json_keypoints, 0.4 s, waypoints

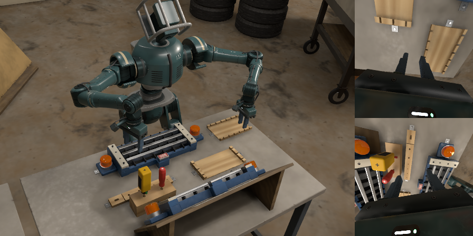R 493 -372 271, 0 0 -100, -93 -36 0, 64. L 460 262 130, 0 0 -100, -99 10 0, 30. Base. Camera 1508 -858 1296, -65 44 -61, 52 85 7
{"right": {"points": [492.7, -371.4, 391.3, 532.0, -356.6, 271.2, 453.7, -387.0, 271.3]}, "left": {"points": [459.2, 261.8, 250.4, 434.5, 264.7, 130.3, 484.7, 259.6, 130.4]}, "base": [0.0, 0.0, 0.000]}

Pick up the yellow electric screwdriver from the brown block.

{"right": {"points": [581.0, -372.6, 394.6, 624.3, -369.5, 275.1, 540.7, -378.0, 274.1]}, "left": {"points": [459.4, 262.0, 250.4, 434.6, 265.0, 130.3, 484.7, 259.8, 130.4]}, "base": [0.0, 0.1, 0.000]}
